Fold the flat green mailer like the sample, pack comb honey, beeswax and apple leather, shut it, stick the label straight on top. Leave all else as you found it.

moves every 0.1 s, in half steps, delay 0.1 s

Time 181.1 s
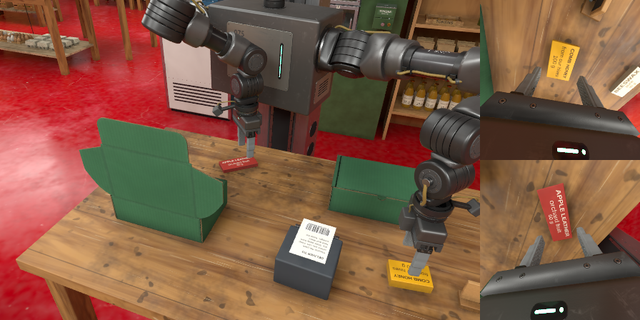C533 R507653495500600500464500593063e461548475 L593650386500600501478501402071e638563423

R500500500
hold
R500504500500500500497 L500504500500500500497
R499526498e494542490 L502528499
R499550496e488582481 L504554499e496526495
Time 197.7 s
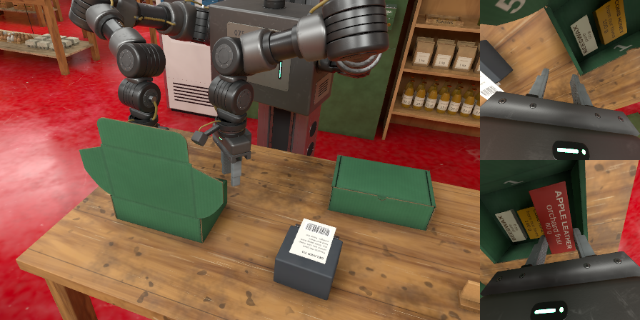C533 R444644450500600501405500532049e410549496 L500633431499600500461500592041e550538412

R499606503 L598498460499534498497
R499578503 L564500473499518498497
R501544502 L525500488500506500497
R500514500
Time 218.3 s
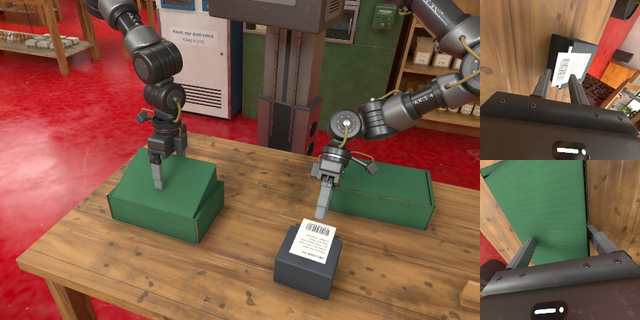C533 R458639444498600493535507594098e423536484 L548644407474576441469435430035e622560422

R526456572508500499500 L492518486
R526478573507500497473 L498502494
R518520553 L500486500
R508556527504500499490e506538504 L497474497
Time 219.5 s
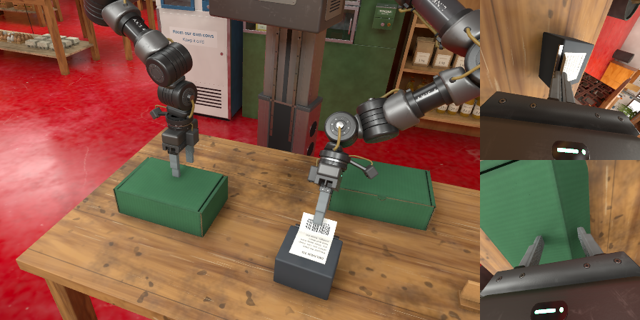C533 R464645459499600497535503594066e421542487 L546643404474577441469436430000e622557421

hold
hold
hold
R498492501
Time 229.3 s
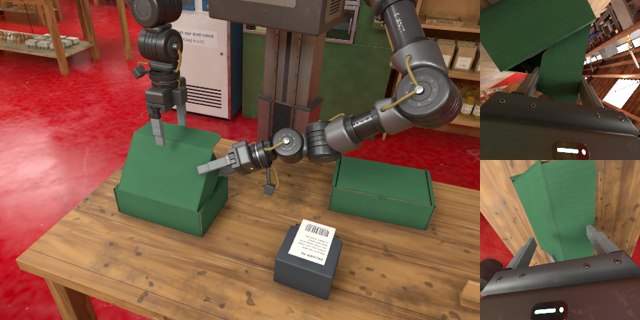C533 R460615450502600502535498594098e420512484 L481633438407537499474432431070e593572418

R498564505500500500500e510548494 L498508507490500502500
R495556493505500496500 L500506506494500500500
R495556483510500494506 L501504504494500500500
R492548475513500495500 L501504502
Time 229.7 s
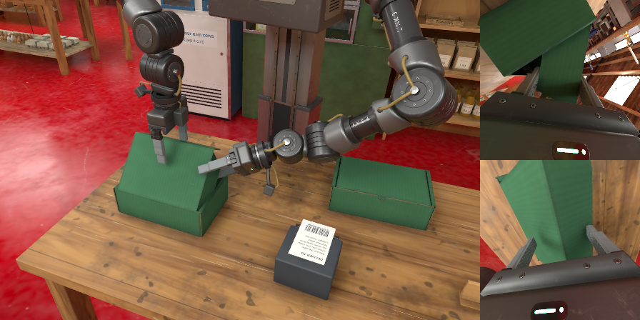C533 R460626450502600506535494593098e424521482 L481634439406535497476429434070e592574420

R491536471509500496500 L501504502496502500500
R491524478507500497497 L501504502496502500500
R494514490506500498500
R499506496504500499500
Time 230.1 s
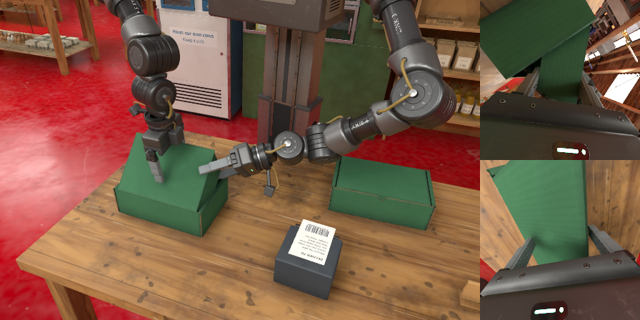C533 R459634445506599514535485593104e431528479 L481635439406534496477427436070e592575421

hold
hold
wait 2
L500498500499502498512
L501496497499504498500
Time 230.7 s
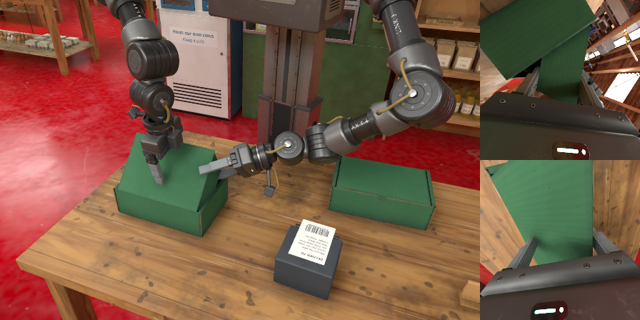C533 R458635445506598516535483592096e432529479 L481635439406533496477427436070e592575421

L507494497
R498502501498500501497 L520490496
R500512504489502504500 L549482498
R500524506478502509500 L578472495499498498500
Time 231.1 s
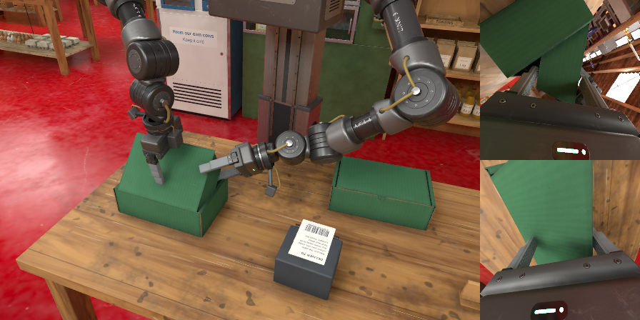C533 R458635445506599516535483592096e432529479 L483634439406534498475427437082e594573420

R504530511470502512500 L601470478496484484500
R505532513470500512500 L612472456492470469460e590442493
R504530511474500510500 L618480445490464459460e583440498
R504526511481500507504 L623490446490462457460e575448505
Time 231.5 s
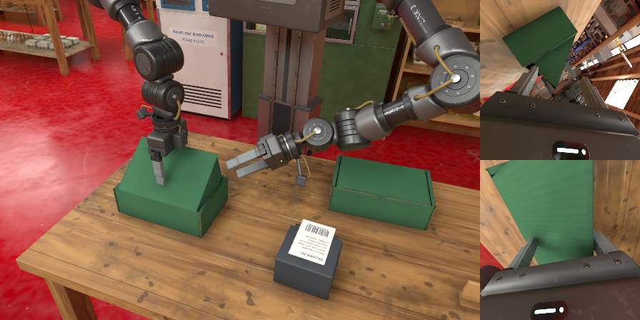C533 R459639446499600497536504593094e426531482 L501629434411544487474428436081e610565419

R504520511496500501500 L627500446490460457468e568458514
R505516513509500496500 L628510448488460458500e554472518
R502512512513500495500 L628522448488460458500
R500510506511500496500 L623538446490460457500
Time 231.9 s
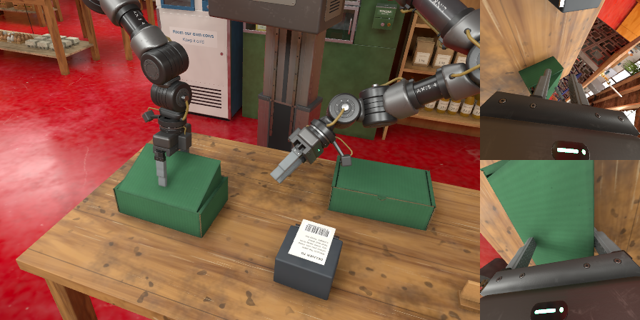C533 R459642448496599489536511593099e425534483 L526628424434565462470431434035e624556421

L598560436490460457500
L570574432490462459500
L535556452494474472500
hold
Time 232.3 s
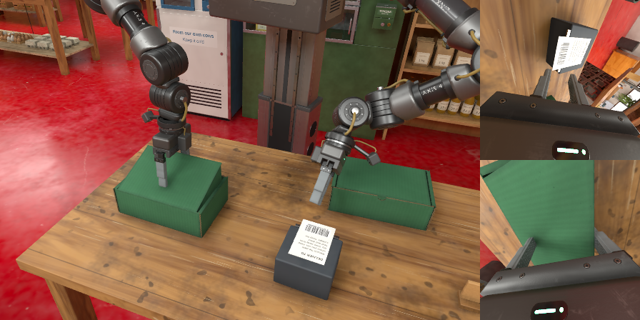C533 R460643448497600492536509593100e425534483 L547638412467576444469435431035e626558423

L500504496
hold
L499500498
R502508506507500497510 L495510491
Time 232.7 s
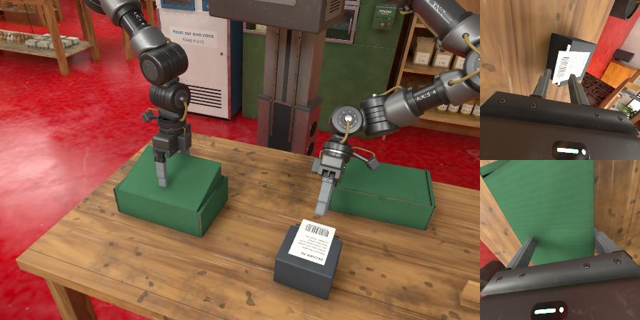C533 R460643448497600492536509593100e425534483 L549641410474577441469436430035e624559423

R504506511513500495500 L489528477499500498500e481502490
R505506513517500493500 L485538467e476504488
R503510507519500493500 L488538468e479506491
R502514506517500493500 L491526478
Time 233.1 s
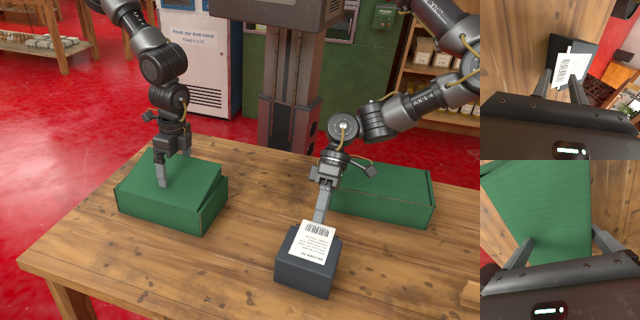C533 R460643449499600497536504593110e425534483 L547645406474576441469435430035e621560421

R502514506515500494500 L494510490
R501514504511502496500 L497492497
R501516504 L499480498
R500516504504500499500 L499474496
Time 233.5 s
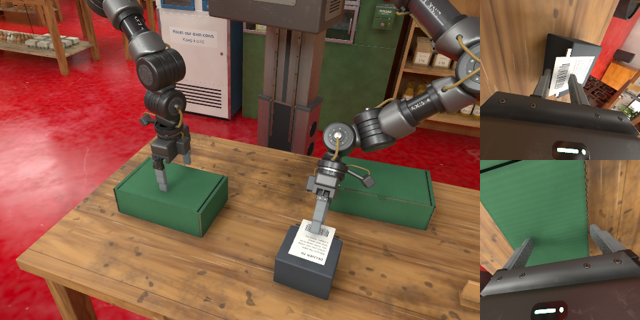C533 R460645450502600505537494593109e428536482 L546648403474577441469436430035e619560421

R500516506 L498474494
L496482495500500500465
L497492497
L499498498
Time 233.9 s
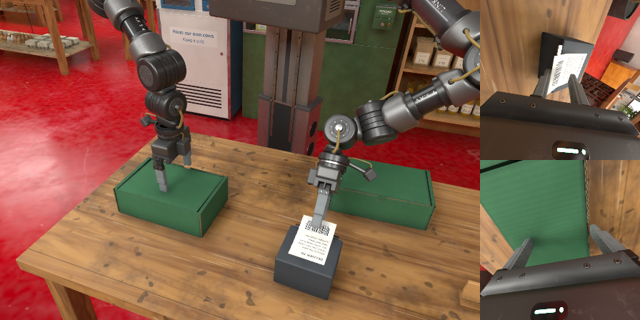C533 R460645450502600504537496593109e428536482 L546643402474576441469436430035e621557420

L499498498
hold
hold
hold
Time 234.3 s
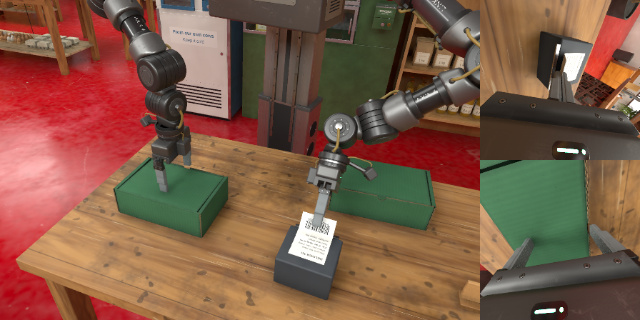C533 R460645450501600503537496593109e428536482 L545643402474576441469435430000e621557420

hold
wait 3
L499502496
hold
hold
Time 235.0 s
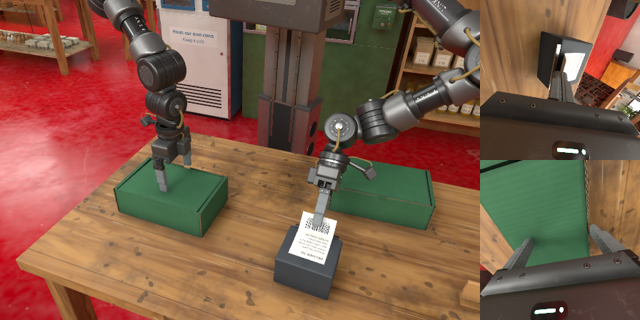C533 R460645450501600503537496593109e428536482 L546643402474576441469436430000e621557420

R481476507506500498500 L497486493498500501500
R459440512504500499460 L494470490496500501500
R428428513502500499460 L489452478
R409446520500498500461 L485440472
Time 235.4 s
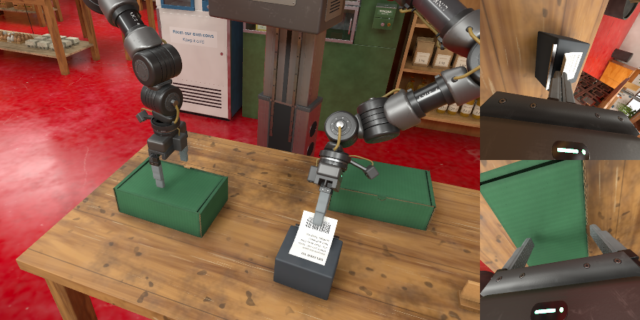C533 R457640450502600504537496593104e423532483 L545640401474576440469435431000e622556420

R395468524498500501500 L482432464e498452477
R390484521496500501500 L481432462
R390496519496500501500 L483434462
R396502519496500501500e445486547 L481438467
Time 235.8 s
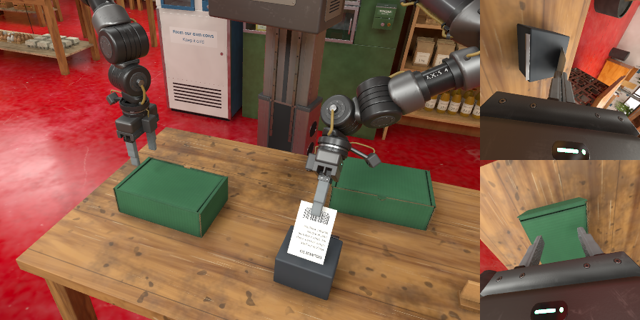C533 R437632455501600502537497593065e409524492 L542627395473575440469434431000e622548416

R434502513 L459458499
R472500505498500501500 L436480534
L431494544500498500500
L441496536e360510465
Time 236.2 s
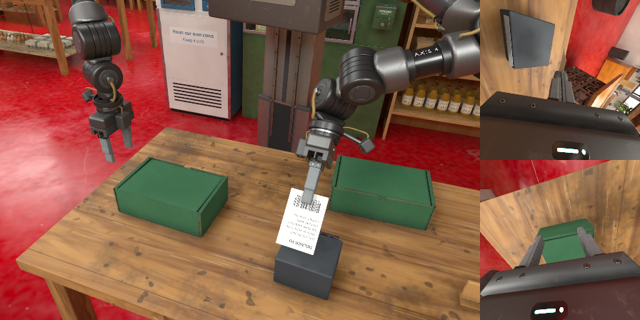C533 R423632457501600501537499593065e401523499 L534618394474575440469434431000e611545410

L448498531e362494470
R503500501 L448500533e341454467
L442500538e299412475
L436498540e275394500
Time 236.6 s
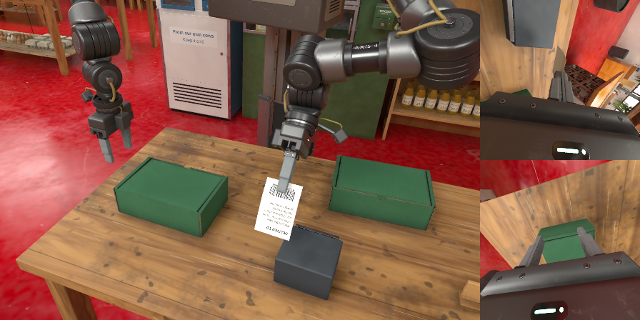C533 R423632457500600501537499593065e401523499 L523617401473575440471434431000e583543403

L429496543e281410532
L421498550499498498500e294432556
L415500557e314448579
L412500560499498498500e334454592
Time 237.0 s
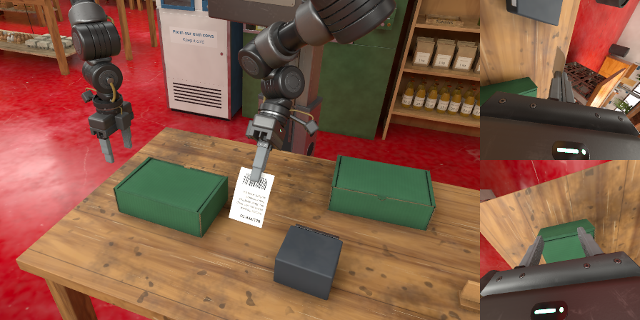C533 R423632457501600501537499593065e401523499 L509617409474575439470434431000e541525408

L411502563e354458600
L410502561500498500500e386472594
L409506559500498500500e418496577
L409508559e437510565
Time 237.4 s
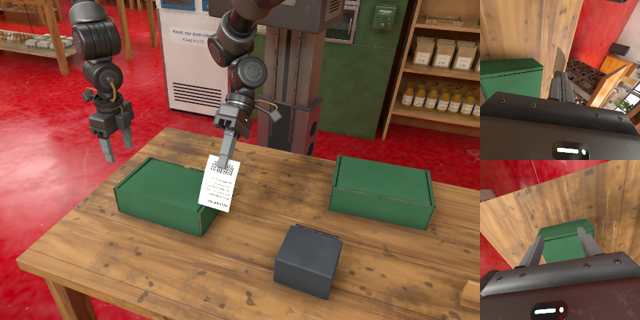C533 R423632457500600500537499593065e401523499 L491617421475574438471433431000e511517427

L411508558e448514559
L412508556e455516561
L411510558500498500500e456522564
L409512559e465538559
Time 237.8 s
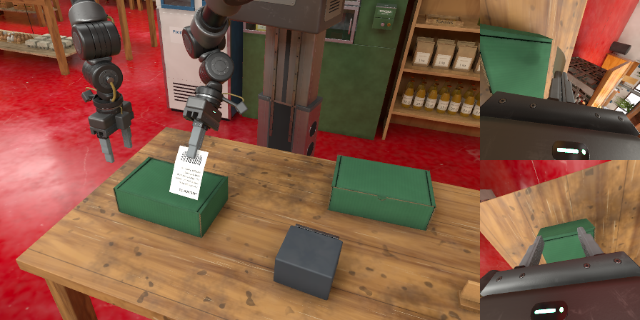C533 R423632457500600500537499593065e401523499 L472618433475574438471433431000e500520440

L422510552e480548538
L458508529e495540515
L488502507
hold
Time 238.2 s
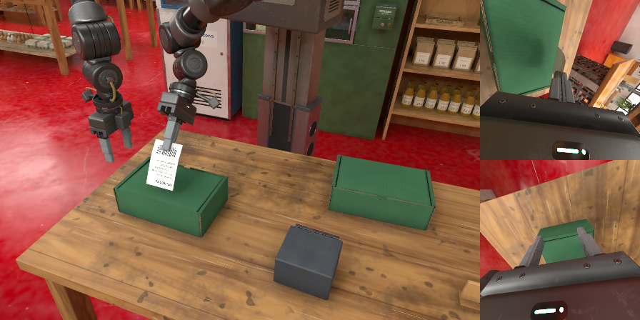C533 R423632457501600500537499593065e401523499 L457620443477575438472433431000e495528448

hold
hold
hold
L501500502
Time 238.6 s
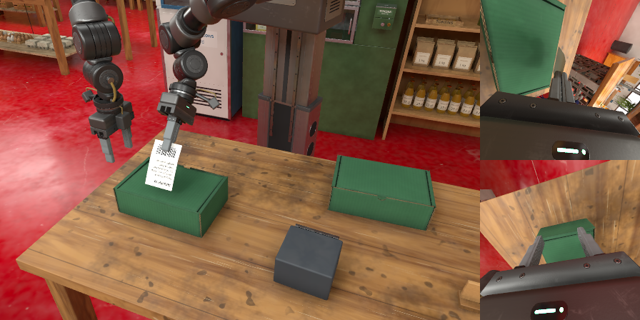C533 R423632457500600500537499593065e401523499 L457620443476574438472433431000e495528448

R501498502
L503500501
hold
R500500500
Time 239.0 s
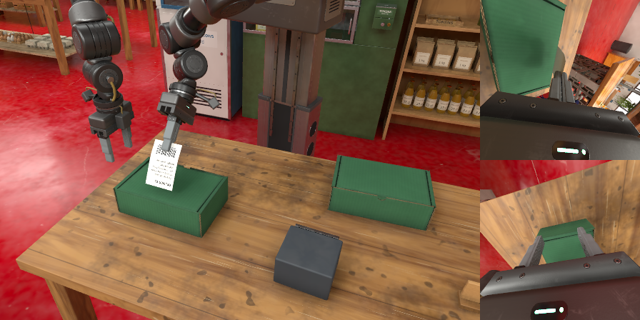C533 R423632457500600500537499593065e401522499 L458620443476574438472433431000e495528448

hold
hold
L501510502
L501524502
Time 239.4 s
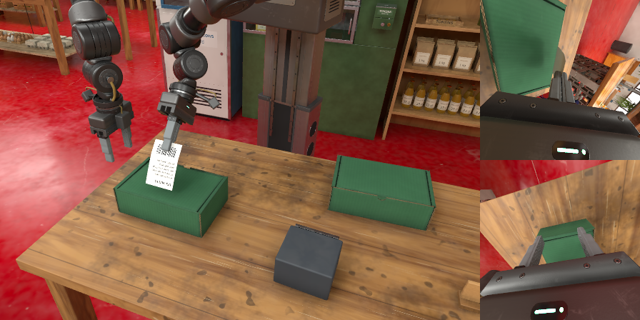C533 R423632457500600500537499593065e401522499 L457620443476574438472433431000e495528448

R500500500 L501532504e503532503
L502532506e505536502
L507538519502502499500e507546506
L515552537504502499500e508558510
